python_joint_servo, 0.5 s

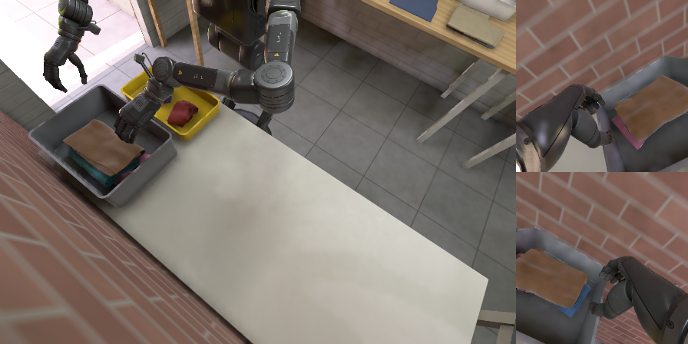R joints 99 54 -112 106 38 -37 80, 569 -198 219, 27 21 -94, 95 10 29, 55, tips 15 12 124, 21 82 125, 4 82 125, -13 82 122, -28 84 109. L joints 91 38 -102 110 30 -62 96, 550 88 219, 29 -17 -94, -96 -2 -29, 55, tips 15 -12 124, 21 -82 125, 4 -82 125, -13 -83 122, -27 -85 109. Torso joints 352. Base. Camera 674 639 892, -37 -22 -90, -64 76 7
right.servo_j([1.721, 0.938, -1.955, 1.848, 0.667, -0.641, 1.400])
right.gripper.move(0.055)
right.move_thumb(0.015, 0.012, 0.124)
right.move_index(0.021, 0.082, 0.125)
right.move_middle(0.004, 0.082, 0.125)
right.move_ring(-0.013, 0.082, 0.122)
right.move_little(-0.028, 0.084, 0.109)
left.servo_j([1.584, 0.665, -1.777, 1.918, 0.530, -1.084, 1.671])
left.gripper.move(0.055)
left.move_thumb(0.015, -0.012, 0.124)
left.move_index(0.021, -0.082, 0.125)
left.move_middle(0.004, -0.082, 0.125)
left.move_ring(-0.013, -0.083, 0.122)
left.move_little(-0.027, -0.085, 0.109)
torso.move(0.352)
base.move(0.000, 0.000, 0.000)

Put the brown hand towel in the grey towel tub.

right.servo_j([1.791, 0.990, -1.981, 1.855, 0.780, -0.598, 1.304])
right.gripper.move(0.060)
right.move_thumb(0.015, 0.009, 0.124)
right.move_index(0.021, 0.084, 0.125)
right.move_middle(0.004, 0.085, 0.125)
right.move_ring(-0.013, 0.084, 0.122)
right.move_little(-0.028, 0.087, 0.109)
left.servo_j([1.616, 0.733, -1.755, 1.962, 0.574, -1.067, 1.636])
left.gripper.move(0.060)
left.move_thumb(0.015, -0.009, 0.124)
left.move_index(0.021, -0.084, 0.125)
left.move_middle(0.004, -0.084, 0.125)
left.move_ring(-0.013, -0.084, 0.122)
left.move_little(-0.027, -0.087, 0.109)
torso.move(0.353)
